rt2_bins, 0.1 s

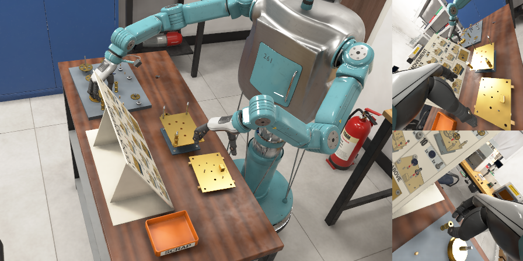R 642 -376 932, 0 0 -100, 100 0 0, 23, tips 15 28 124, 23 66 125, 7 66 126. L 559 122 1032, 0 0 -100, -42 91 0, 96, tips 15 12 123, 21 -106 124, 4 -106 125. Base. Camera 1267 646 1892, -55 -48 -68, -73 67 12

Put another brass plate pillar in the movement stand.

0 128 128 126 128 128 128 193 128 128 128 128 128 128 128 128 128 128 128 128 128 128 128 0 128 128 128 128 128 128 128 128 128 128 128 128
